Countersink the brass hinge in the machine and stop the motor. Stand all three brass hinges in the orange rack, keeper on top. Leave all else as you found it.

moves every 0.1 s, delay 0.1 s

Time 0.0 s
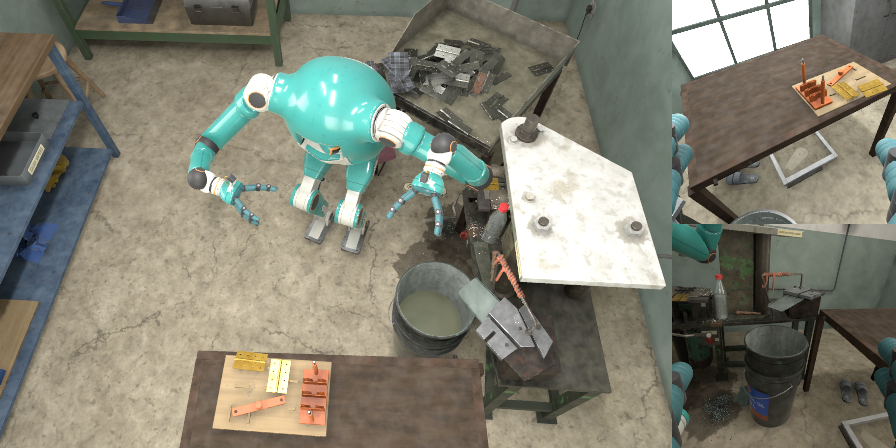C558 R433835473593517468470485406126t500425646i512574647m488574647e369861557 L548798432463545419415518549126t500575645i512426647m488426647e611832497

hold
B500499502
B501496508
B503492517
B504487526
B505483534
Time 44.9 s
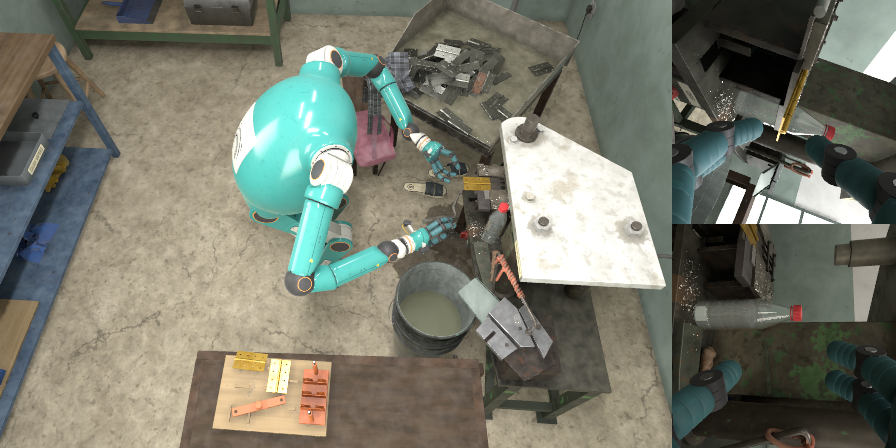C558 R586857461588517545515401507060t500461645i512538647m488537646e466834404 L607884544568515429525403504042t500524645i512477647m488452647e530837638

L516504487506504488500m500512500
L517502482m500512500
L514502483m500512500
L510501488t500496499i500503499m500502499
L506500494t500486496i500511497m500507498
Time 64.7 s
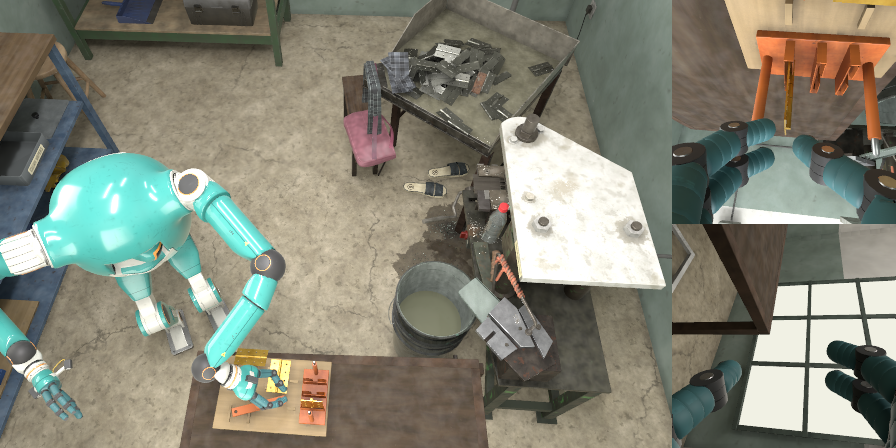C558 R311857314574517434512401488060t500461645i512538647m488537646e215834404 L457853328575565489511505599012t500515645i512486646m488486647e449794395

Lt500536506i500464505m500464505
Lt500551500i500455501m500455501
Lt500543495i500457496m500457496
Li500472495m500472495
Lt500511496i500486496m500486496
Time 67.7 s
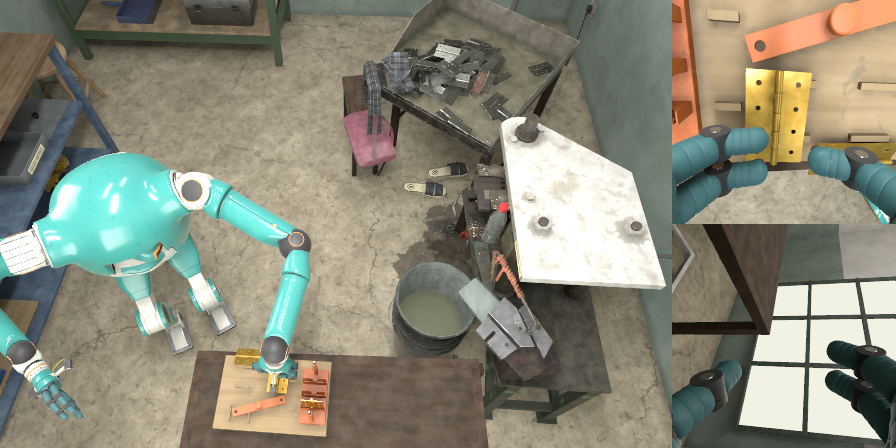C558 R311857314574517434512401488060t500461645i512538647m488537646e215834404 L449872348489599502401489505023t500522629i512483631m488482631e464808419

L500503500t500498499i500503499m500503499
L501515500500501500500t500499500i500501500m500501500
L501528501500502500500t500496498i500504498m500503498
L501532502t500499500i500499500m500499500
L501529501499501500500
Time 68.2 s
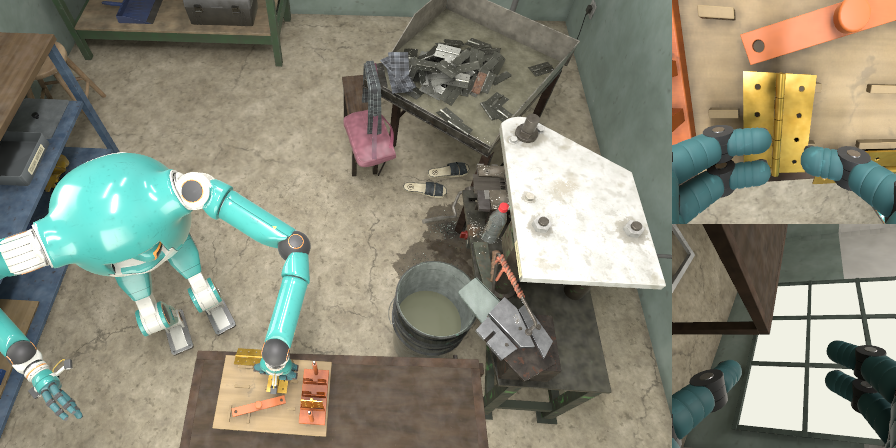C558 R311857314574517434512401488060t500461645i512538647m488537646e215834404 L449878348489599503401489506017t500519629i512485630m488484630e463811419

L500522501i500498501m500498501
L499514500t500500501
L499507500
hold
Li500499501
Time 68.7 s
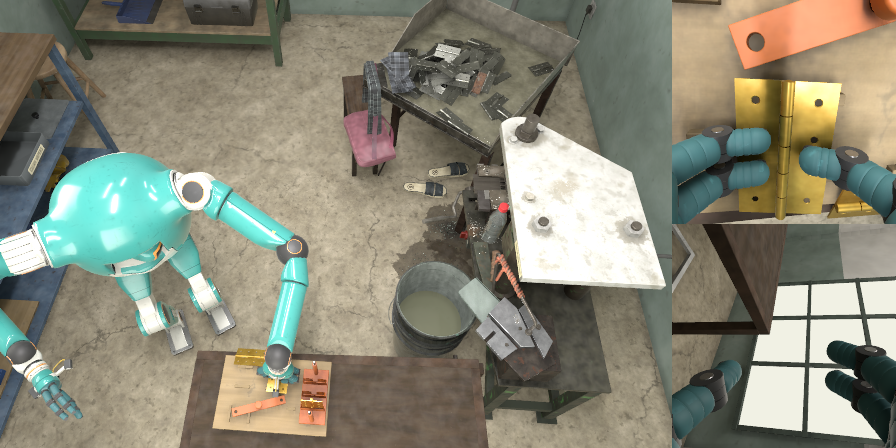C558 R311856314574517434512401488060t500461645i512538647m488537646e215834404 L449888348489599502401489507017t500518629i512484630m488483630e462816419

Lm500499501
Lt500496500i500503501m500503501
Lt500495500i500504501m500504501
Li500504500
Lt500496500i500505500m500505500
Li500504500m500505500
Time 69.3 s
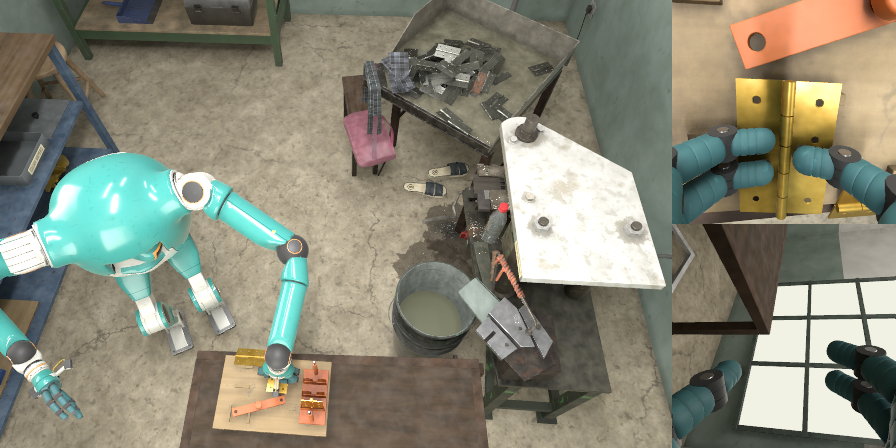C558 R311857314574517434512401488060t500461645i512538647m488537646e215834404 L449888348489599502401489507010t500514629i512487630m488487630e462816419

Lt500497500i500504501
Lt500497500i500504501m500504501
Lt500501500i500504501m500504501
Lt500498498i500502499m500501499
Lt500491494i500506496m500506496
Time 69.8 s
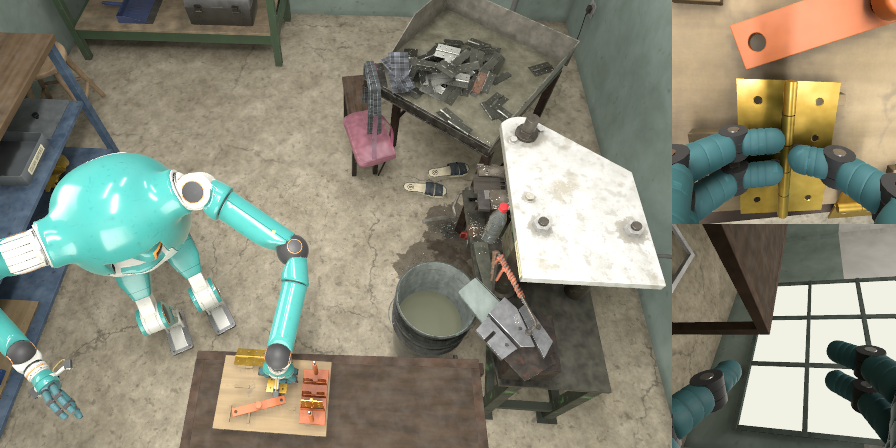C558 R311857314574517434512401488060t500461645i512538647m488537646e215834404 L449888348489599502401489507002t500512630i512493631m488493631e462816419

Lt500485489i500510493m500509493
Lt500484489i500511493m500511493
Lt500483488i500513492m500512492
hold
Lm500513492
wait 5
L500500500
hold
L499499500
L499498500
L500497500
L501495500
L500494500
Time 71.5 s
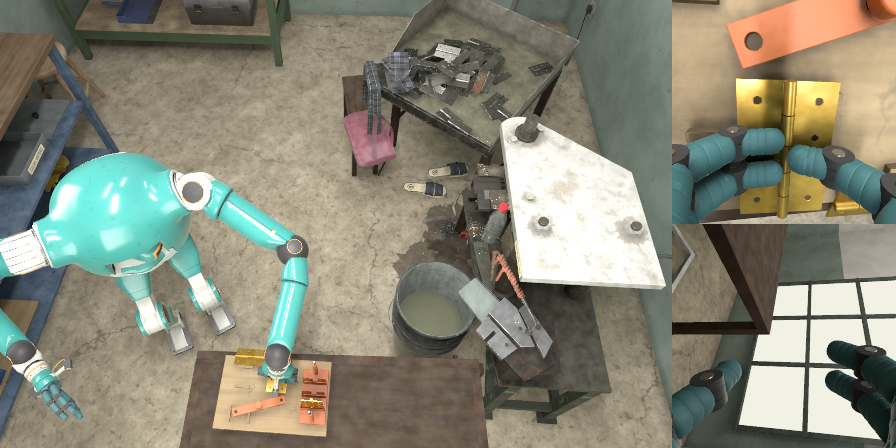C558 R311857314574517434512401488060t500461645i512538647m488537646e215834404 L449888348489599502401489507001t500511630i512492630m488492630e462816419

L500492500
L500491500
L500489500e503491499
L500488500
L501487500
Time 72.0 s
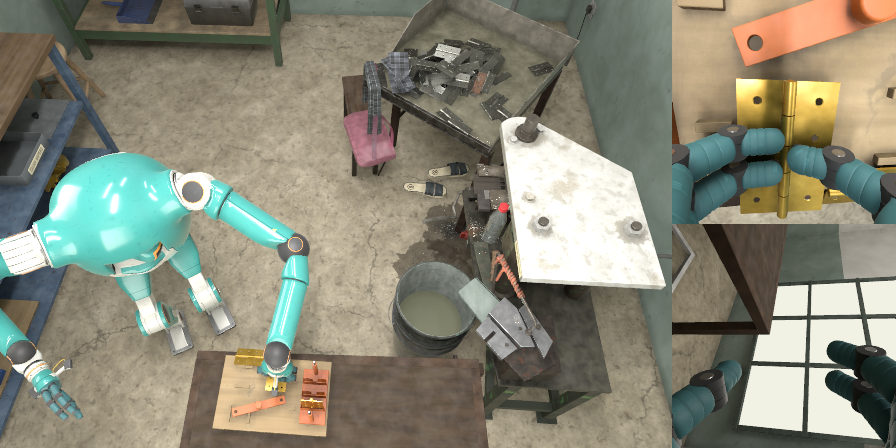C558 R311857314574517434512401488060t500461645i512538647m488537646e215834404 L449883348489599502401489507001t500511630i512492630m488492630e463813420

L500488500
L500492500
hold
hold
L500500500
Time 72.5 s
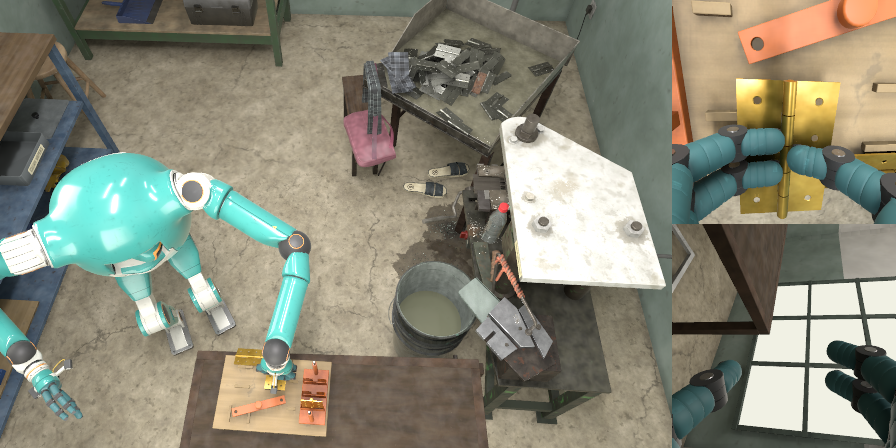C558 R311857314574517434512401488060t500461645i512538647m488537646e215834404 L449878348489599502401489507001t500511630i512492630m488492630e464811420

L500499500
L499493501497499499500
L497486502494499499500
L496481503492499499500
L496477504491499499500
L496472504489499499500
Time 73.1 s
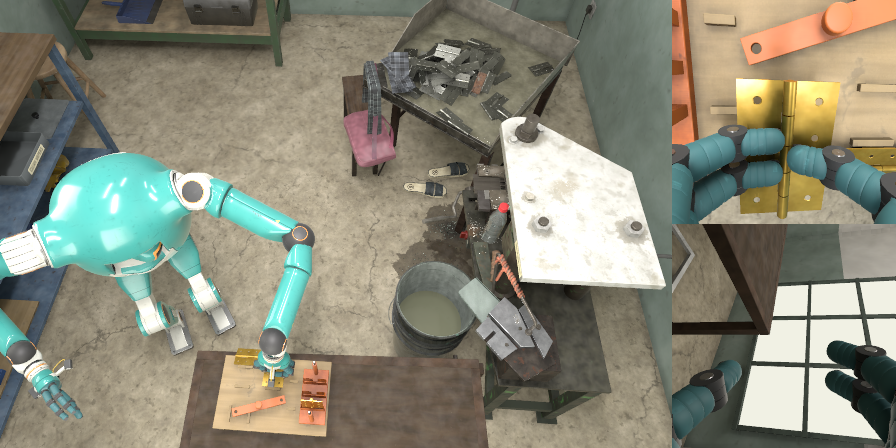C558 R311857314574517434512401488060t500461645i512538647m488537646e215834404 L448872349491599492401491507001t500511630i512492630m488492630e467808425

L495468505486499499500
L494463506484500500500
L495460506482500500500
L497459505479501501500e509476539
L500460503477501502500
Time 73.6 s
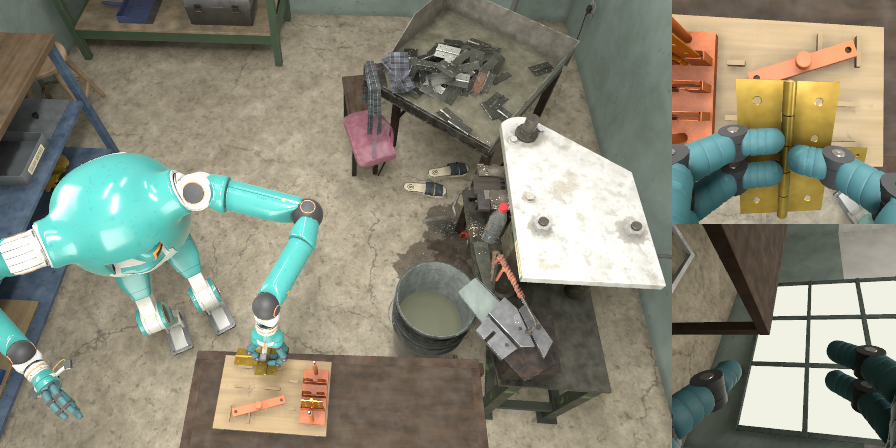C558 R311857314574517434512401488060t500461645i512538647m488537646e215834404 L445852351493592463400495508001t500511630i512492630m488492630e473800440

L505464501475501503500
L509472498474502504500
L516481494473501504500
L522490491473500504500
L526500488473500503500
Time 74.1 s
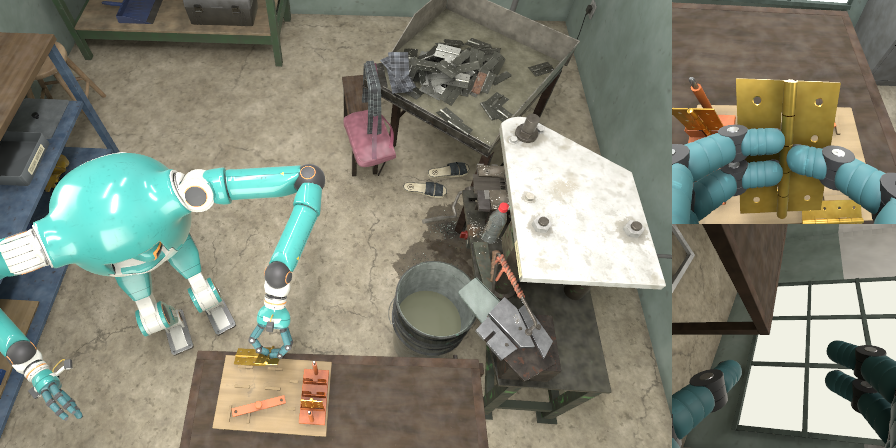C558 R311857314574517434512401488060t500461645i512538647m488537646e215834404 L450836348487564424401495512001t500511630i512492630m488492630e474789463

L529508486474500503500
L530513485476500502500
L530516485479500501500
L528516486481500501500
L525515487483500501500
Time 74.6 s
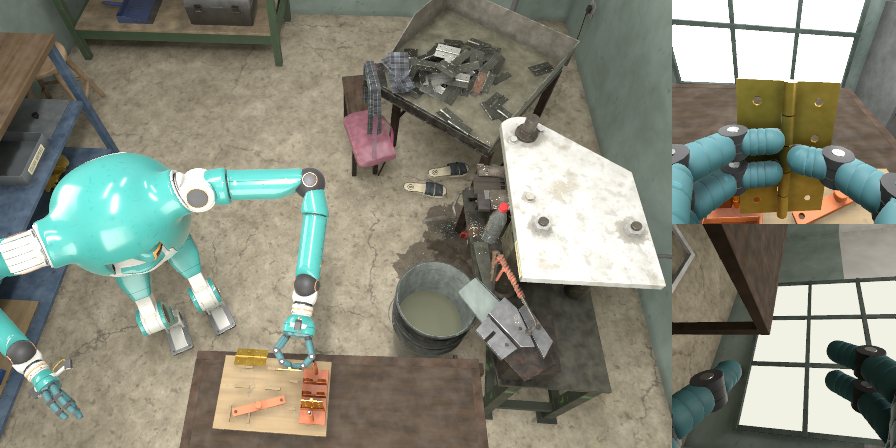C558 R311857314574517434512401488060t500461645i512538647m488537646e215834404 L466841340486525404401498514001t500511630i512492630m488492630e474796465

L520515489487500500500
L517512491489500500500
L514510493491499500500
L511510494493499500500
L507516497496500500500
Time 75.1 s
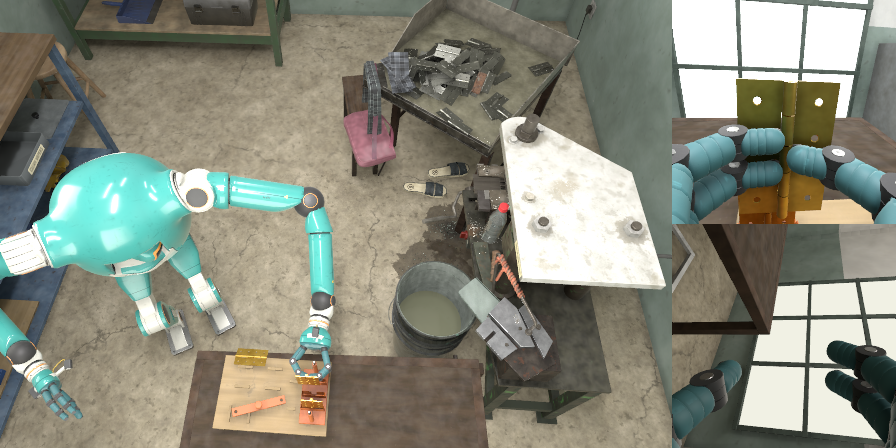C558 R311857314574517434512401488060t500461645i512538647m488537646e215834404 L476848335486503401401500514001t500511630i512492630m488492630e473809457

L502523499
L500527500
L500527500
L500522500
L500516500
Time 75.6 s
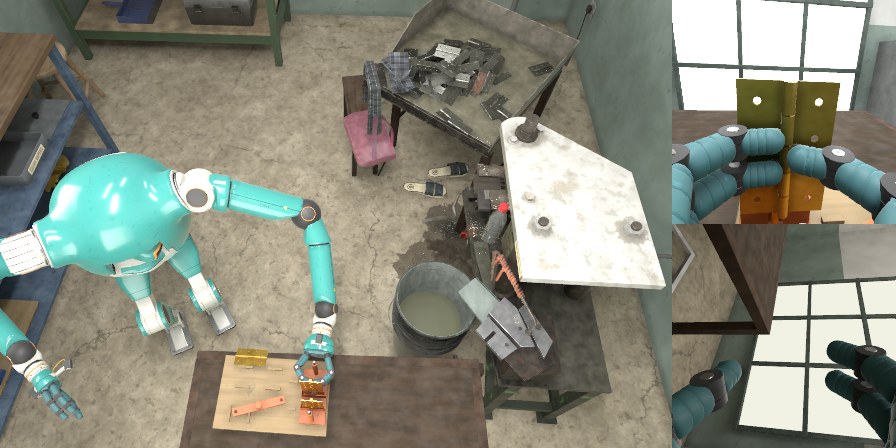C558 R311857314574517434512401488060t500461645i512538647m488537646e215834404 L478861335485500401401501515001t500511630i512492630m488492630e470818452

L500509500
hold
hold
hold
L501502499500499501500
L502505498499498501500
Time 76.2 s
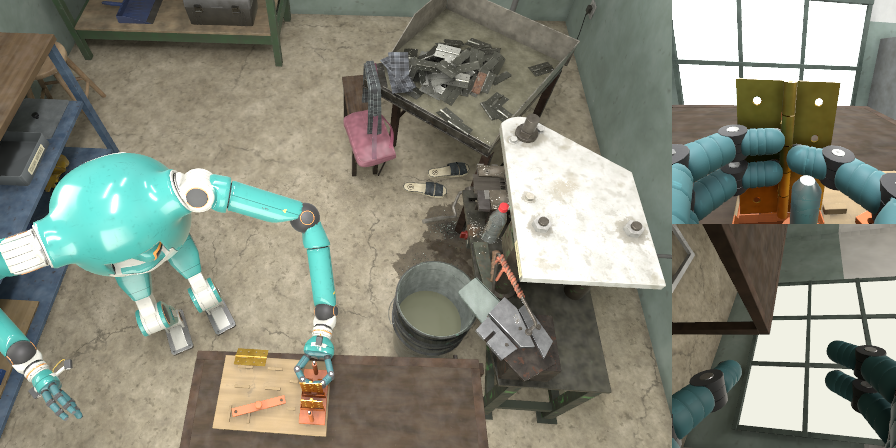C558 R311857314574517434512401488060t500461645i512538647m488537646e215834404 L478864335486500401401501514001t500511630i512492630m488492630e469821451

L501509498
L500512499
L500514500
L500514500
L499513500
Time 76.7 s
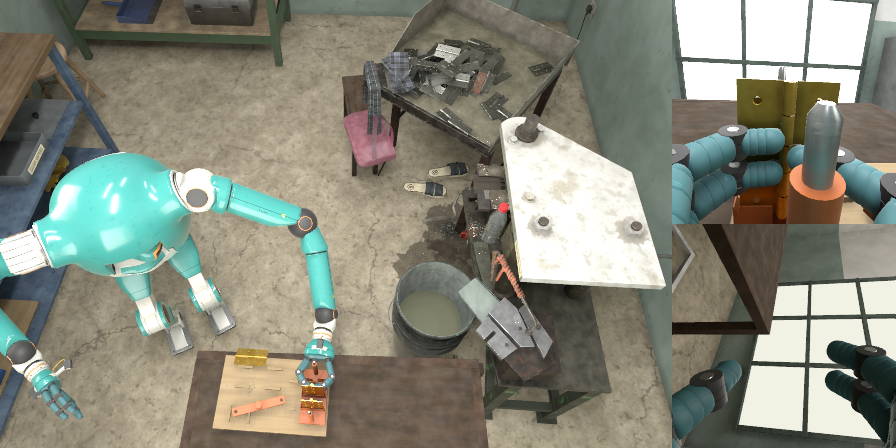C558 R311857314574517434512401488060t500461645i512538647m488537646e215834404 L478870334487499401401500513001t500511630i512492630m488492630e467825449

L500510500
L500506500
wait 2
L500500500t500488492i500511493m500510494
Lt500496498i500504498m500504498
Lt500501500i500499500m500499500
Lt500502500i500498500m500498500
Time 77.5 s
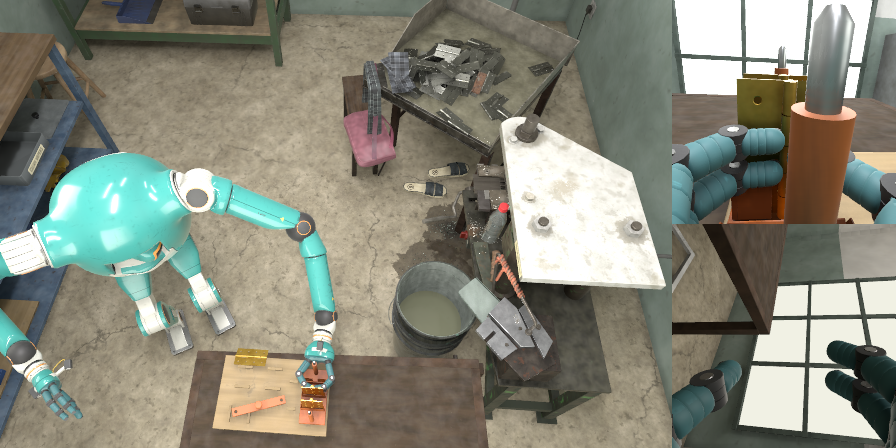C558 R311857314574517434512401488060t500461645i512538647m488537646e215834404 L478874334487499401401500513002t500511630i512492631m488492630e465828447

Lt500504500i500496500m500496500
L500500501t500505500i500495500m500495500
Lt500506500i500493500m500493500
hold
hold
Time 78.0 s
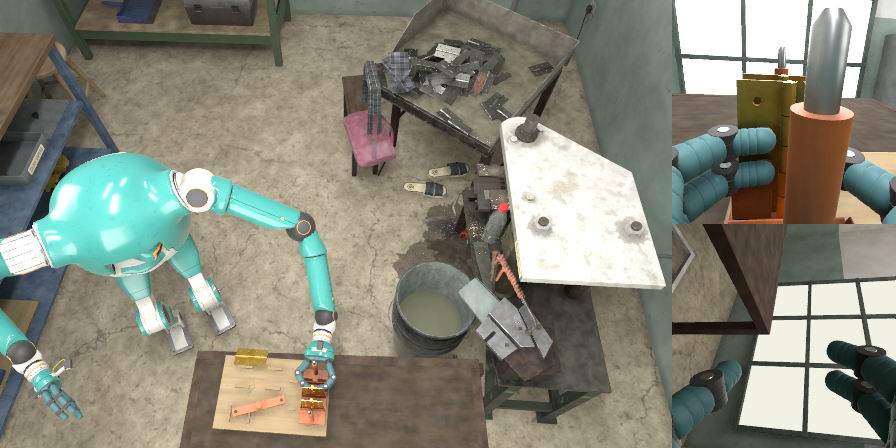C558 R311857314574517434512401488060t500461645i512538647m488537646e215834404 L478874334487499401401500513014t500517630i512486631m488486630e466828447

hold
hold
hold
Lt500499500
L500496501
L500490501
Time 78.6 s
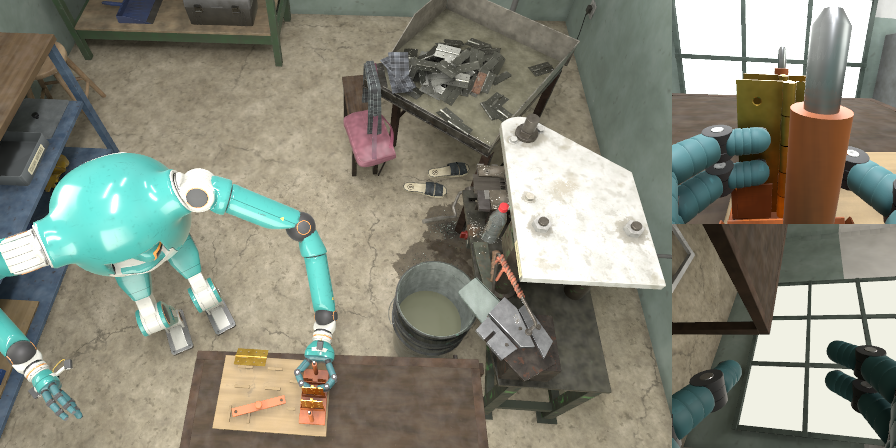C558 R311857314574517434512401488060t500461645i512538647m488537646e215834404 L478874334487499401401500513018t500519630i512483631m488483630e466828447

L501478501
L500466500
L500455500
L501450500500500498500
L503459496500498490500e508475510
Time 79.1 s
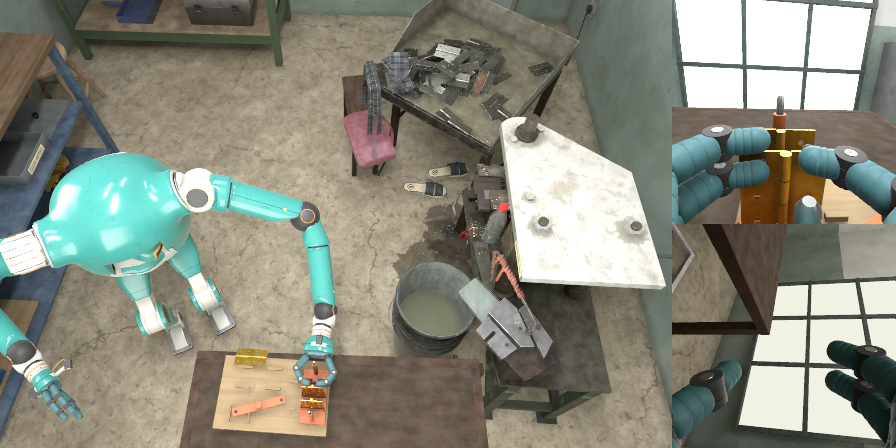C558 R311857314574517434512401488060t500461645i512538647m488537646e215834404 L478859335487500401401500513017t500518630i512483631m488483630e470819453

L505473492501495481500
L505479490503494476500
L504479491505494473500
L499479493509496471500
L493482495513500470500
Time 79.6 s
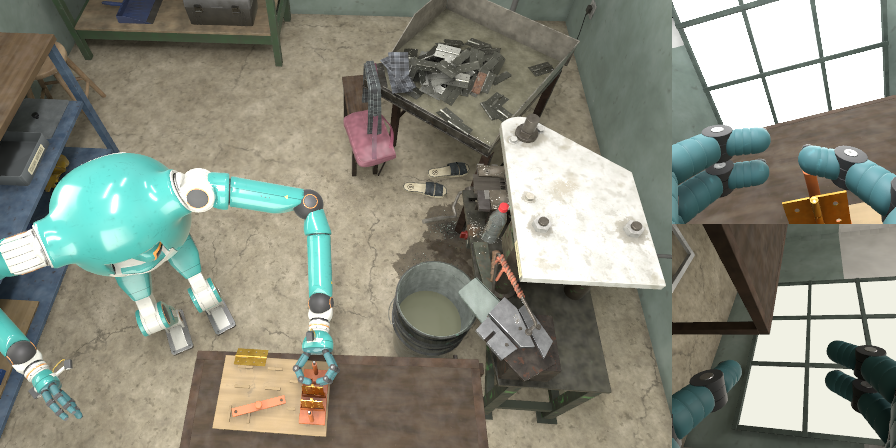C558 R311857314574517434512401488060t500461645i512538647m488537646e215834404 L480843331497507400406534506017t500518630i512483631m488483630e472813458

L482488499519506469500
L471498505524511470500e508460494
L459512513529517473500e507454488
L449526521533521475500e504465483
L442536529535524478500e501482478
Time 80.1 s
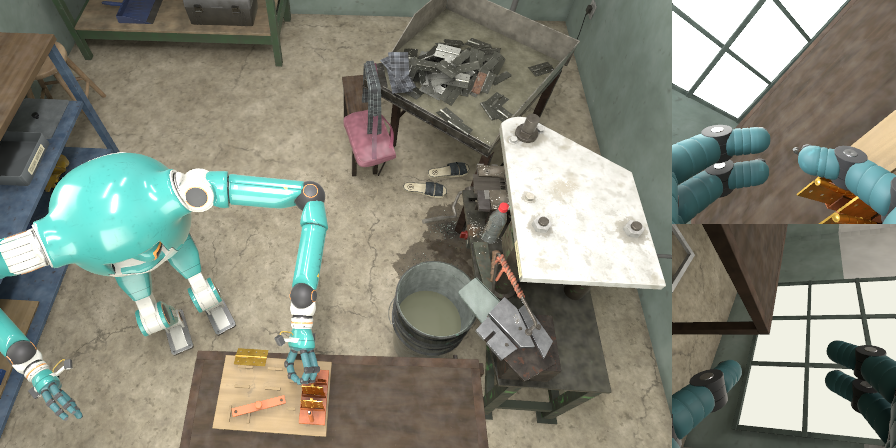C558 R311856314574517434512401488060t500461645i512538647m488537646e215834404 L467841332496546412441570540017t500518630i512483631m488483630e474800457

L438542534537525481500
L440543535536523483500
L446542534533520484500
L452537532530517486500
L459532528526515489500
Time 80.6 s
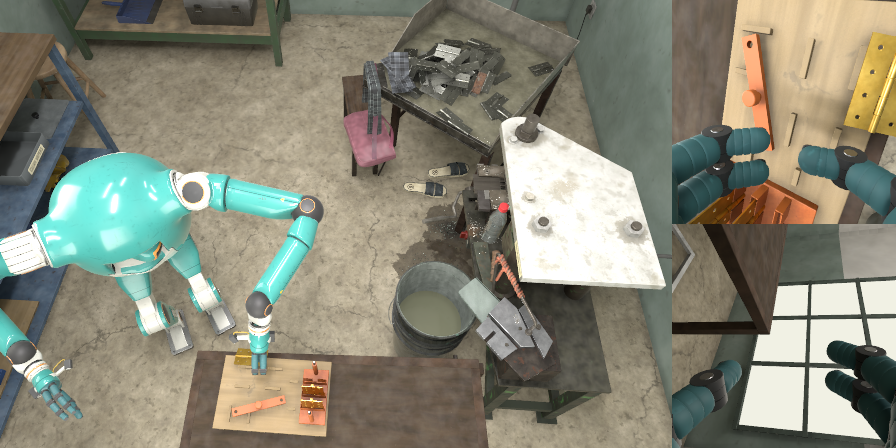C558 R311857314573517434512401488060t500461645i512538647m488537646e215834405 L436864351493592462493537593017t500518630i512483631m488483630e473799439

L475520517516509493500
L491507506506503497500
hold
hold
L500512505497498501500e503502508
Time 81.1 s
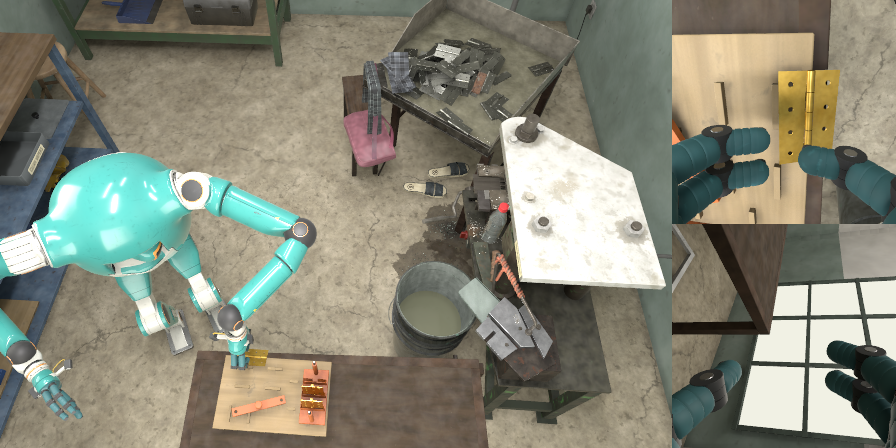C558 R311856314574517434512401488060t500461645i512538647m488537646e215834404 L425873360500599487510513599017t500518630i512483631m488483630e468804427

L501524510493497502500
L501527512492497502500
L501525511492497501500
L500524505494498500500
L500520500497499500500
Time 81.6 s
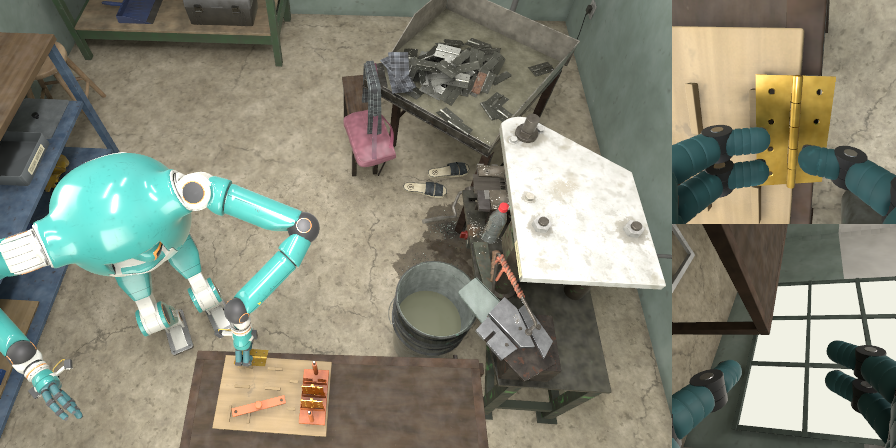C558 R311856314574517434512401488060t500461645i512538647m488537646e215834404 L425883365499597477506523597017t500518630i512483631m488483630e470809435

L500515498
L499510498
L500505498
hold
hold
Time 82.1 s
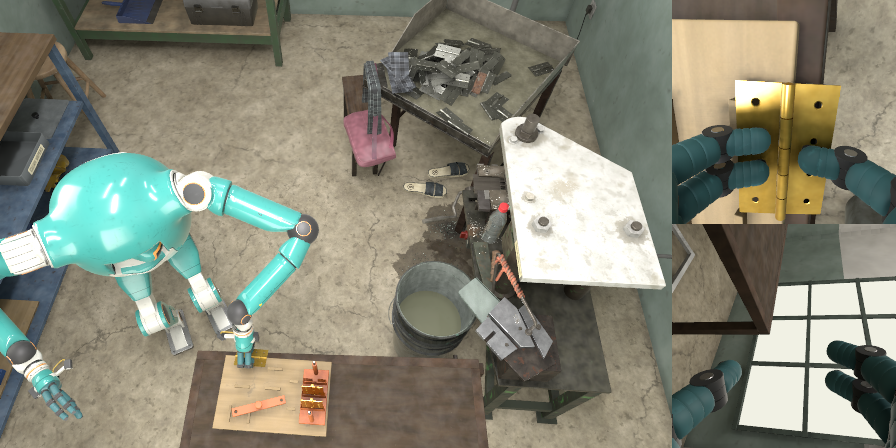C558 R311856314574517434512401488060t500461645i512538647m488537646e215834404 L425890364500597474505526596017t500518629i512484630m488483630e469813435

Lt500495500i500504501m500504501
hold
Li500504500m500505500
Lt500497500i500505500m500505500
L500502501t500497500i500505500m500505500
Lt500497500m500505500
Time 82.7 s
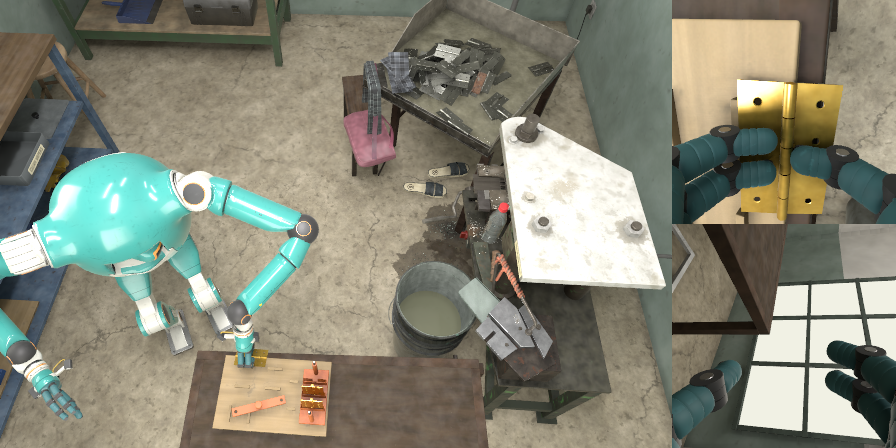C558 R311857314574517434512401488060t500461645i512538647m488537646e215834404 L425890364500596474505526596007t500512629i512488630m488489630e469813435

Lt500497500i500504500m500504500
Lt500498498i500502499m500502499
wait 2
Lt500497499i500502499m500502499
hold
L500501500
L500500500
hold
L500499500
L500498500
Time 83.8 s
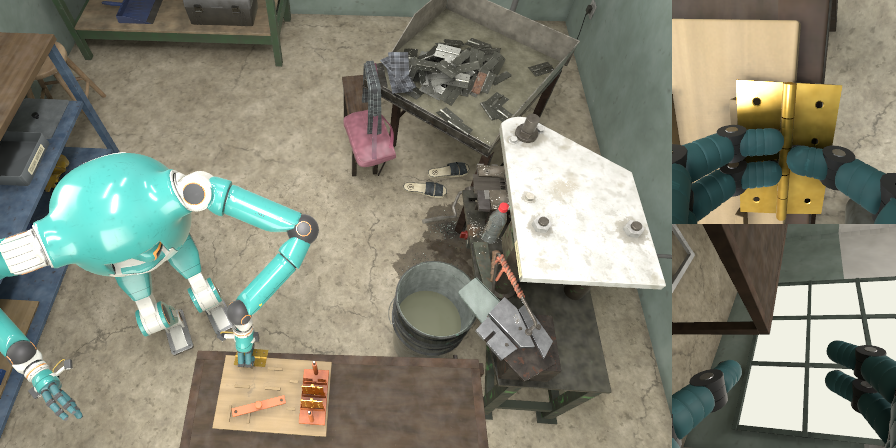C558 R311857314574517434512401488060t500461645i512538647m488537646e215834404 L425890364500597474505526596002t500511629i512491630m488491630e469813435

L500497500
L500495500t500496498i500503499m500504499
L500494500t500496497m500504498
L501493500t500495497i500504498
L501491500t500494496i500505498m500505497
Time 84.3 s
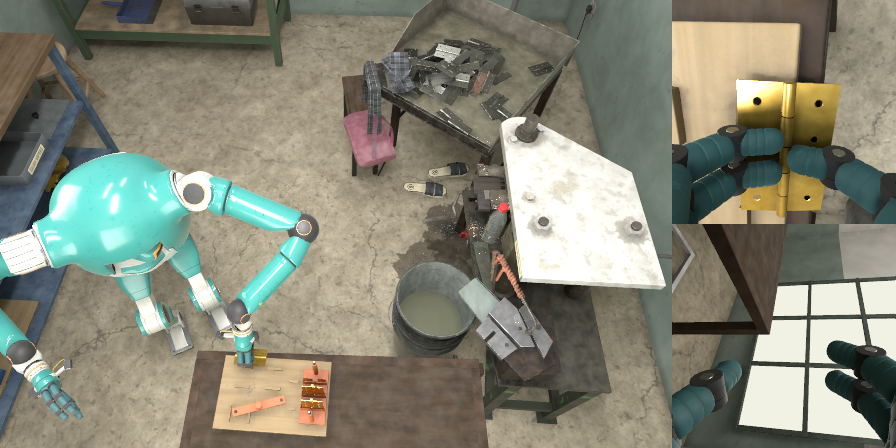C558 R311857314574517434512401488060t500461645i512538647m488537646e215834404 L425888364500597474505526596002t500511630i512492630m488492631e469812435

L500489500
L500488500t500493496m500506497
L500487500t500492495i500506497
L500488500
L500493500t500491494i500507496m500507496
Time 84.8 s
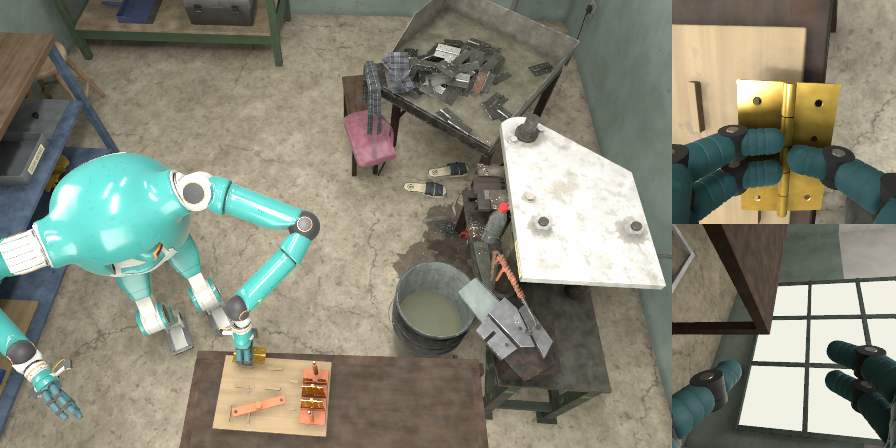C558 R311857314574517434512401488060t500461645i512538647m488537646e215834404 L425882364500597474505526596002t500511630i512492631m488492631e470809436

hold
Lt500490494i500508496m500508496
hold
L500498500500499501500t500489493i500509495m500509495
L502494497498495504500e502494504
